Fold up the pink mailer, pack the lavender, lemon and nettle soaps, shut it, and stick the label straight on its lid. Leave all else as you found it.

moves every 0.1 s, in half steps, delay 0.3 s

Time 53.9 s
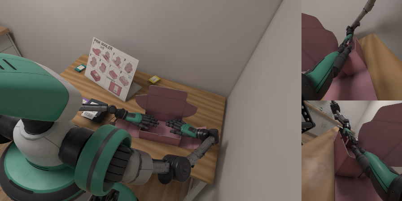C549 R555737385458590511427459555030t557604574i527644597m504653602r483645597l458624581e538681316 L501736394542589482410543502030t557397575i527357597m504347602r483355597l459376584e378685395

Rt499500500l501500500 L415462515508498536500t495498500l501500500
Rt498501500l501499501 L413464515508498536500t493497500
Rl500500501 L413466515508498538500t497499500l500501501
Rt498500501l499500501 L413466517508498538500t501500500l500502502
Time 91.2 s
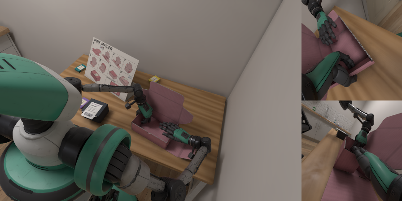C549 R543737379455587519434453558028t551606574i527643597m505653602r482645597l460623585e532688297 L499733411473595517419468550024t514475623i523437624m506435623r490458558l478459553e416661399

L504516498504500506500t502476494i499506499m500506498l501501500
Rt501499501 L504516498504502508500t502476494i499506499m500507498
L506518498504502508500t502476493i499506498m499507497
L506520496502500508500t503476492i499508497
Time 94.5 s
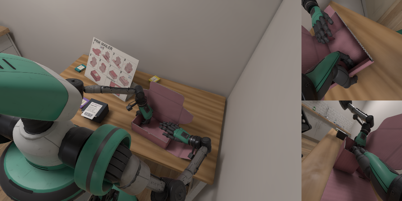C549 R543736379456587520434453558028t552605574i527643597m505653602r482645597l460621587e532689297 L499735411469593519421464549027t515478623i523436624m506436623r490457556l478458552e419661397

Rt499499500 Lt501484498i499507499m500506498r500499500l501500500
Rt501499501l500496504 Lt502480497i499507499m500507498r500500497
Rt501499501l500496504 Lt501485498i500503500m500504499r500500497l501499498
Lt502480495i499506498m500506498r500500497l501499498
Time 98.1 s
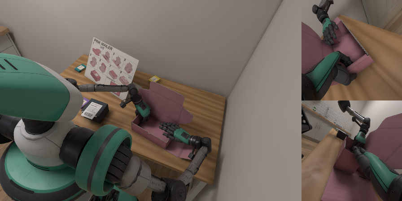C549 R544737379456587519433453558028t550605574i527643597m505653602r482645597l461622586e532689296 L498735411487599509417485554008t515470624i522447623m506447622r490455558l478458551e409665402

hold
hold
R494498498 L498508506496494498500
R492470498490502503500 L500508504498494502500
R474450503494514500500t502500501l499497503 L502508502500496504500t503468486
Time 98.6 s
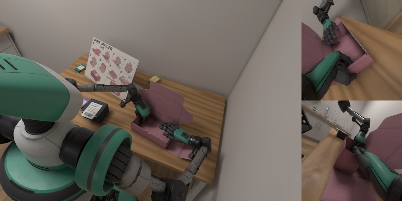C549 R544737379455587519433453558028t550605574i527643597m505653602r482645597l460622586e532689297 L498735411488599509417485554008t515470624i523447623m506447622r490454558l478458552e409665402

R456442508500526496500t504500500l500499502 L504506500502496504500
R440444507504534494500t504499499l501504496 L502506498502496506500t502474488i499507498m499504499
R434446506506536494500l501505495e463500414 L500506498502498504500
R434446506506538494500t501500500l502503497e458496420 L500506498
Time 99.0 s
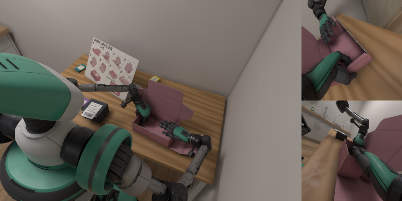C549 R540729379458588520437456564029t552605575i527643597m505653602r482645597l459617591e531688286 L499735412484598511417481553005t516465622i523445623m506446622r490455558l478458551e410664401

R433446508506538492500t498501500l501503497 L500506498500500500500
R433446510506538492500t499501500l500503497
R433448510508536492500t502499500
R441454509508530494500t501500500
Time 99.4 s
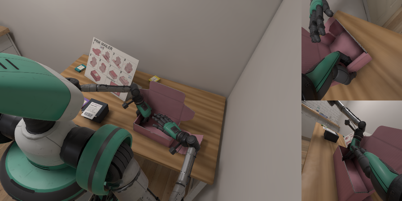C549 R527718381470589533454456577030t557603574i527643597m505653602r482645597l460621587e522688269 L499735412481597512417477552004t516465622i523445623m505446622r490455558l478458551e412663401

R454464505506524496500
R474480505504514498500t498501500
hold
R500500500500500500500 Lt501473487i498507497m500503499
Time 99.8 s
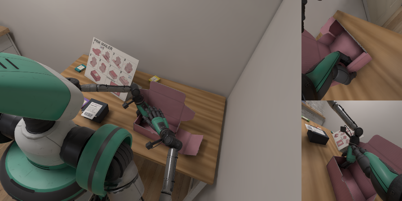C549 R514708383484589543472454584030t557603574i527643597m505653602r482645597l460623586e514687261 L499735412481597512418477552004t516465622i523445623m505446622r490455558l478458551e412663401

R502500500
Rt501499500
Ri500499501
Rt503496503i497492508m499493507r500498502
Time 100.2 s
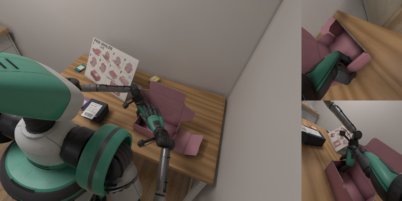C549 R512706384487588545475453585029t556604574i527643597m505653602r482645597l460623586e513687260 L499735412481597512418477552004t516465622i522445623m505446622r490455558l478458551e412663401

Rt501485510i491464526m499453524r500481515l500492507
Rt493472514i490431530m500408508r504429520l505457519
Rt480461509i494419516m502406467r507403486l514424499
Rt469457496i499445503m502443454r507424451l516431468
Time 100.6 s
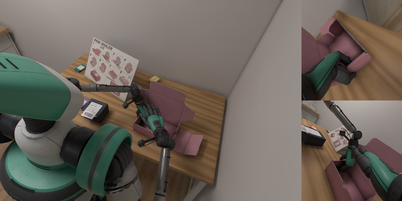C549 R512706384487588545475453585021t557599579i523631609m504638614r482639603l460621588e513688260 L499735412481597512418477552004t516465622i522445623m505446622r490455558l478458551e412663401

Rt476470494i501475497l505463456
Rt486484494l505492473
Rm501499494r500500494l503499494
R496502506500498500500t498498498i500497499m500500495l501500497 Lt500476489i500505498m500501500
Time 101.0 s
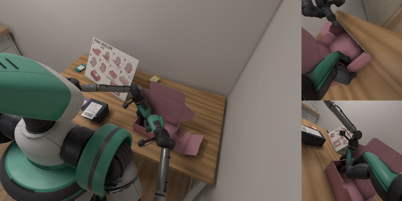C549 R512706384487588545475453585000t529551583i516554626m506544581r490540572l475539570e513687260 L499735412481597512418477552004t516465622i522445623m505446622r490455558l478458551e412663401

R470512534500494500500t498498499i500497499 Lt499480492i500503499m500498501
R442524563500488500500t498497500i501496499 Lt498484494i500501500m501497502
R432536572500488500500 Lt498486495i500501500m501496502
R436544563500490500500t499499500e491540564 Lt498488496i501500500r500501499
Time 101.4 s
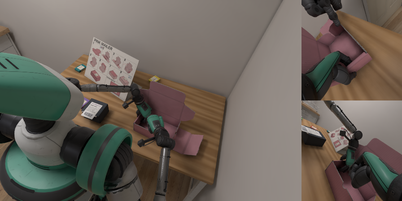C549 R509707386486588545474453584000t523546580i517550625m506543575r490540566l478538560e514689263 L499735412481597512418477552005t516465622i523445623m506446623r489455558l478458551e412663401

R460538536 Lt498490496i500499500m500502498
R485528509 Lt498491497
R502520498 Lr500501499
R506516496 Lt499492498i500501500m500501500
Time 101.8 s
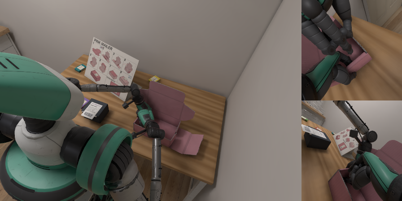C549 R497715399483589543468454582000t521544581i518548625m506543574r490540566l478538560e514696276 L499735412481597512418477552008t515465622i523443624m506443624r489455557l478458551e412664401

R506516498 Lm500500501
R504516498 Lr500501499
R504516498 Lt499492497
R506518498
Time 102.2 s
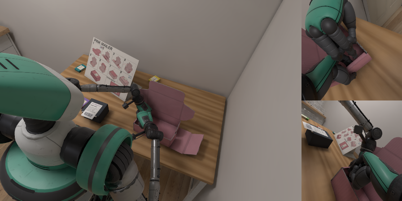C549 R498719398483588544468453582000t521544580i518548625m506543574r490540566l478538560e514696275 L499735411481597512418477552008t515466623i523442624m506444623r489455557l478458551e412664401

R506520498 Lt499491497i500502500m500502499
R506522500 Lt499491498
R504520500
R502518502
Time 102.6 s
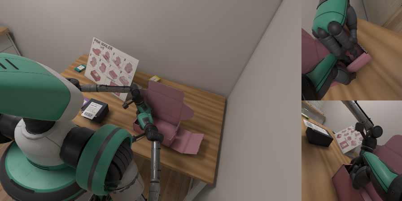C549 R499721398483588545468452582000t521545580i518548625m506543574r490540566l478538560e514695273 L499736411480597512417477551008t515466623i523443624m506444624r489456556l478458551e412664400

Rt500498501
hold
R500514502t500497502 Lt500490497
R502494502
R500472502498498502500
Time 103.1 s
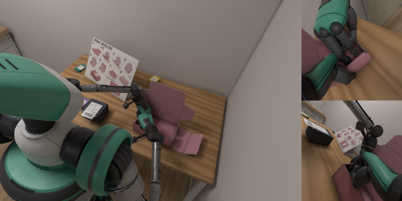C549 R499722397484588545467453582000t521546579i518548625m506543574r490540566l478538560e514695273 L499736411480597512418476551008t515467623i523443624m506445623r489456556l478458551e413664400

R492456506500496502500
R484458507t500500499
R479482509t500501499
R481508509
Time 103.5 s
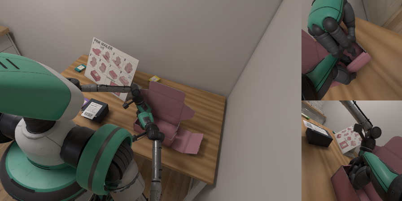C549 R499717398483588544467453582000t521543581i518548625m506543574r490540566l478538560e516695274 L499736411480597512418477552008t515466623i523443624m506445623r489456556l478458551e412664400

R492518506
R500514500
R502512498 Lm500500501
R502514498i499500500
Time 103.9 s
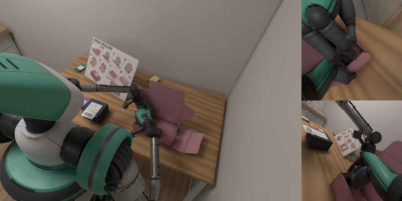C549 R495716399482588543466453582000t521544580i518548625m506543574r490540566l478538560e515696276 L499736411481597512417477552008t515466623i523443624m506445623r489456556l478458551e412664401

L500502500
Lm499502499
hold
Ri500498499 Lm500501499
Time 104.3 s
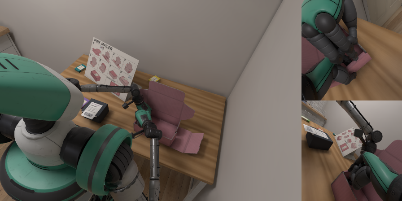C549 R496717399482588544467452581000t521544580i517549625m506543574r490540566l478538560e515696276 L499736411481597512417477552008t515466623i523443624m506444624r489456556l478458551e412664400

R504514500
R506520500 Lt501490497
R508526498i500497499
R510534497
R512540499i501495499 Lm500499500
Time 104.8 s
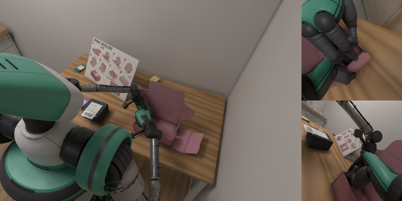C549 R496717399482588544467452581000t521544580i517550625m506543574r490540566l478538560e515696275 L499736411481597512418477552007t515466623i523443624m506445624r489456556l478458551e412664400

R514546499i501494498
R514550501i501494498e492504500 Lm500501500
hold
Ri501492498
